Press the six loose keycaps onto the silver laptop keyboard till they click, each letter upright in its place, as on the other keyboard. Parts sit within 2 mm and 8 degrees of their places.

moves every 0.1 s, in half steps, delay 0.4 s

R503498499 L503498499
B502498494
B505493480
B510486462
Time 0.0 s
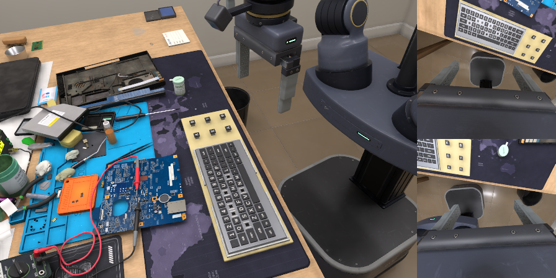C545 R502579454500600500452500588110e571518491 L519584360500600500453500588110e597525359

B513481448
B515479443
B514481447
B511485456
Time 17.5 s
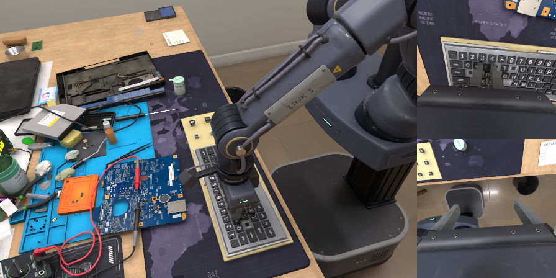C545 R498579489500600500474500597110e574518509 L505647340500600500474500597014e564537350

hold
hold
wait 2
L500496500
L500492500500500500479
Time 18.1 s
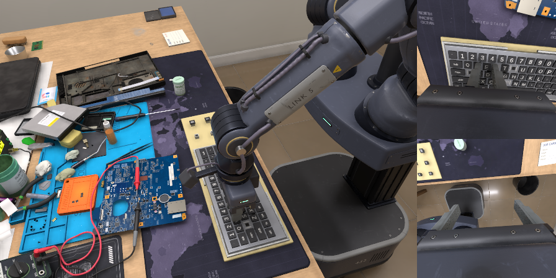C545 R498579489500600500474500597110e574518509 L505647340500600500474500597021e564537350

L500492500
Le503502493
hold
hold
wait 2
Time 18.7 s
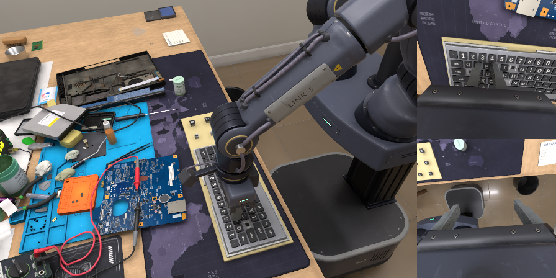C545 R498579489500600500474500597110e574518509 L505646340500600500474500597021e565537350

L502504501
L502512501
L503518499
L503522499
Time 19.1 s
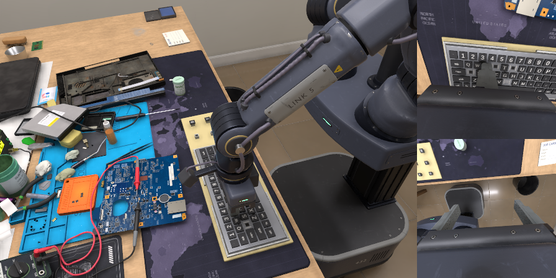C545 R498579489500600500474500597110e574518509 L505646340500600500474500597000e565537349

L503524499
hold
hold
hold
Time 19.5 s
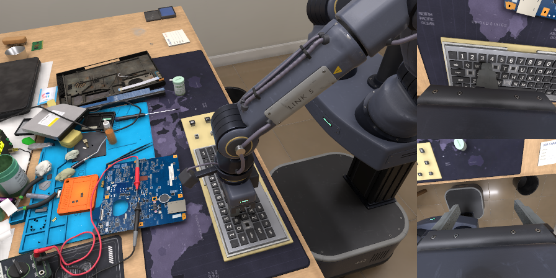C545 R498579489500600500474500597110e573518509 L505647340499600500474500597000e564537349

hold
L503502499
L501484503501500498530
L497474518
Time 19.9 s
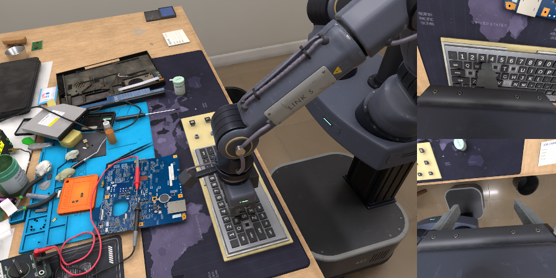C545 R498579489500600500474500597110e573518509 L505647340500600500474500597000e564538349

L490470541
L482474566
L475480583
L471488592
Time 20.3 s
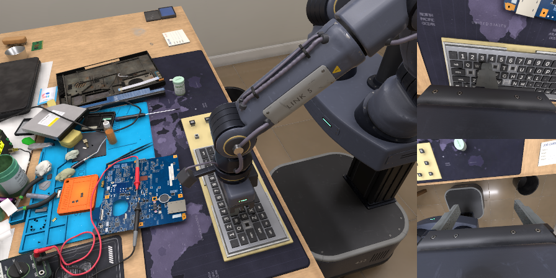C545 R498579489500600500474500597110e573518509 L505645341501600500474500597000e565537350

L469490596
L469492596
L469492596
L469496597
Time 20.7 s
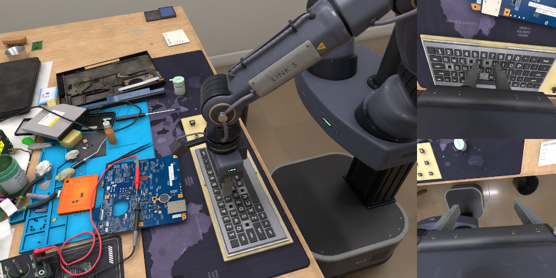C545 R498579489500600500474500597110e574518509 L499640358500600500474500597030e562535358

L469496597
L469498597
L469500596
L469504596
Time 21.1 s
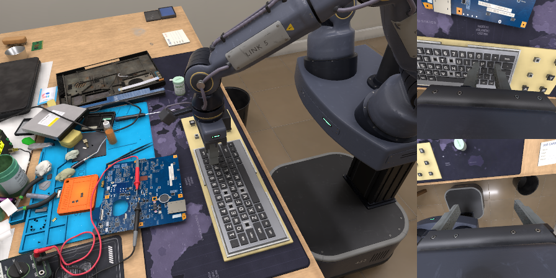C545 R498579489500600500474500597110e574518509 L492639379501600500474500597030e556536368

L470506594
L476508581
L480508565
L486510544
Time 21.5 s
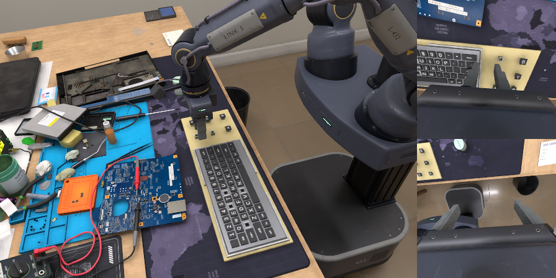C545 R498579489500600500474500597110e574518509 L485639400501600500474500597030e549541380

L492512525
L498512510
L502510501
L503506499
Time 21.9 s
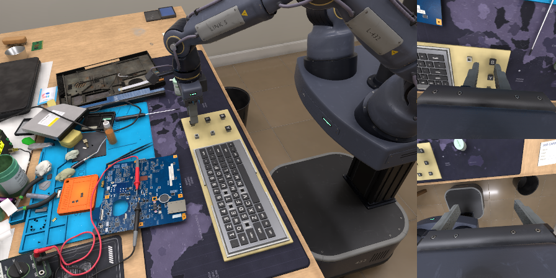C545 R498579489500600500474500597110e574518509 L480642415501600500474500597030e544546389

hold
hold
hold
L501508498
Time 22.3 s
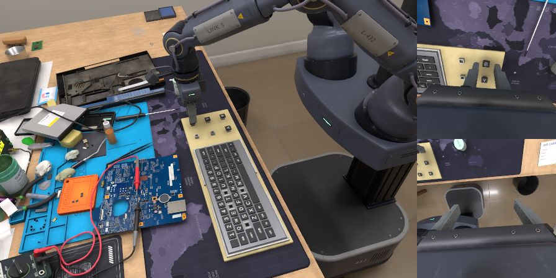C545 R498579489500600500474500597110e574518509 L480644416501600500474500597030e543548390

L503518499
L503518497
L503510499
L501504498
hold
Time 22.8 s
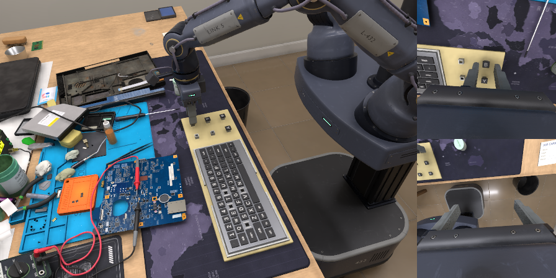C545 R498579489500600500474500597110e574518509 L480645416501600500474500597030e543548391

hold
L503498499499500502470
hold
hold
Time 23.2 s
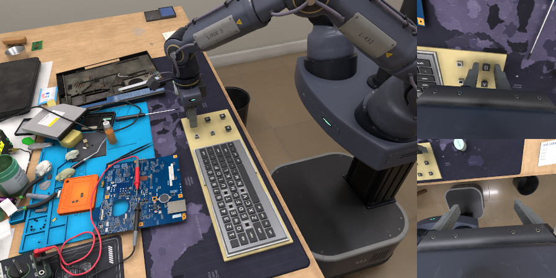C545 R498579489500600500474500597110e574518509 L480648416501600500474500597030e542549391

hold
hold
hold
hold
